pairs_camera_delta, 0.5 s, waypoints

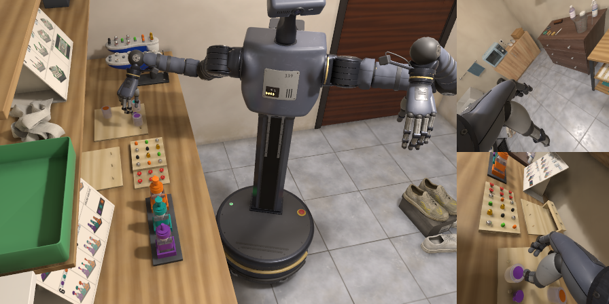R -428 -196 1795, -2 74 68, -37 62 -69, 37, tips 14 21 124, 24 72 125, 6 73 125, -10 41 65, -21 40 59. L 493 -58 1123, -1 74 68, 15 -67 73, 96, tips 15 12 123, 21 -106 124, 4 -106 125, -13 -107 122, -28 -104 102. Base. Camera 1184, 1 -74 -68

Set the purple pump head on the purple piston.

R: position x=-15 y=-20 z=+78 rotation rx=-1.8 ry=-0.3 rz=+0.4 grip=+1 thumb thumb_x=+0 thumb_y=+0 thumb_z=+0 index index_x=+0 index_y=+0 index_z=+0 middle middle_x=+0 middle_y=+0 middle_z=+0 ring ring_x=+0 ring_y=+0 ring_z=+0 little little_x=+0 little_y=+0 little_z=+0 | L: position x=+0 y=+0 z=+0 | base forward=+0 left=+0 turn_left=+0.0
